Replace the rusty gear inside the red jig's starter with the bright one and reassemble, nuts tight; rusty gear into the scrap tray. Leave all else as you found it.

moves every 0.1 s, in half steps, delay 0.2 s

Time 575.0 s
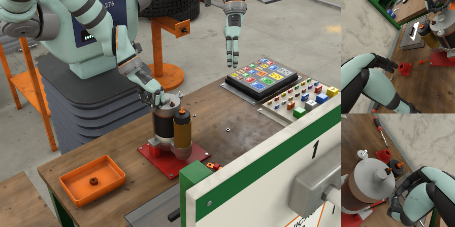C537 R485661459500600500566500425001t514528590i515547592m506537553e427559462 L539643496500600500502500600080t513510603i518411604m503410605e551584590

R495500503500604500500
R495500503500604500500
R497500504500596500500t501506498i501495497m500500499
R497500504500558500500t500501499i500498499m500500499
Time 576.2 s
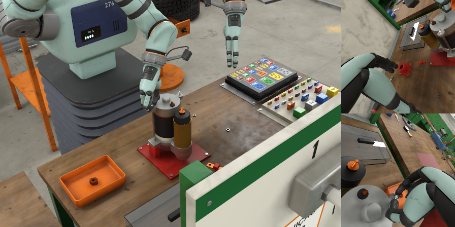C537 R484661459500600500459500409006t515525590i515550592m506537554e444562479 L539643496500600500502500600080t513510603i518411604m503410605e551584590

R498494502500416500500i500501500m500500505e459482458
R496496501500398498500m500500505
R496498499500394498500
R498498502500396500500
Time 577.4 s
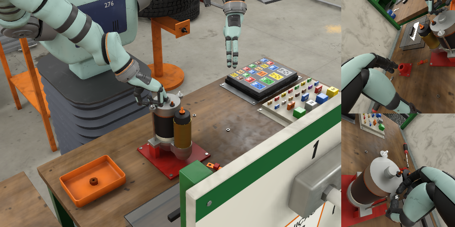C537 R484661459500600500600500504006t515526590i515553592m506537562e413562449 L539642495500600500502500600080t513510603i518411604m503410605e551584590

R500498502502396502500e533534486
R496500499502394502500e520560459
R494500497500406500500t500499500i500497500e513564456
R494498499500444500500i500495500e508544471
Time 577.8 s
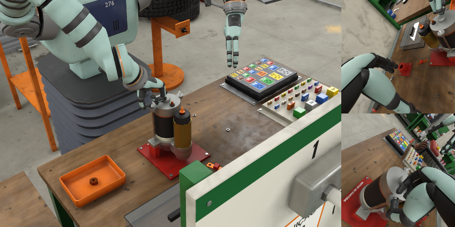C537 R485661460500600500567500574006t515526590i515553592m506537563e421568448 L540643496500600500502500600080t513510603i518411604m503410605e551584590

R495498503500478502500
Ri501495500
Rt500501500i500499499
Rt501504499i501497498m500500498
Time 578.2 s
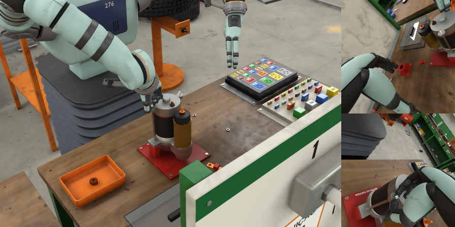C537 R485661459500600500536500593005t514525590i515549592m506537563e422573445 L539643495500600500502500600080t513510603i518411604m503410605e551584590

Rt501508497i501494496m500500497
Rt501508497
Rt500507498i501494497m500500497
Ri501493497m500500497
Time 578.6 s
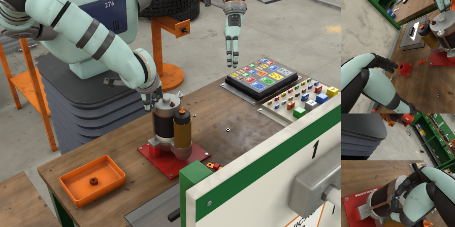C537 R485661460499600500536500593001t515528589i516547591m506537560e422573445 L539643495500600500502500600080t513510603i518411604m503410605e551584590

hold
R498498500500516498500m500500497e484508487
R498498500500558498500
R498498500500592500500
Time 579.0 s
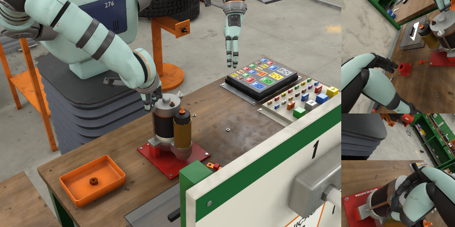C537 R485661460500600500538501593001t515528590i515547591m506537557e420573444 L539643496500600500502500600080t513510603i518411604m503410605e551584590

R498498500502604500500m500500498
R498498500500606500500
R498498500500606500500
R498498500500606500500m500501498
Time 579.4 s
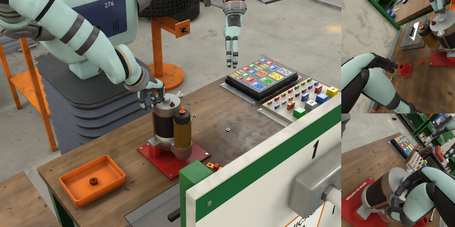C537 R485661459500600500587500549001t514528590i515547592m506537555e414565448 L539642495500600500502500600080t513510603i518411604m503410605e551584590

R496498499500606500500
R496498499500606500500t502509496i502492495
R496498499500606500500e551490544
R496498499498608500500e547508523
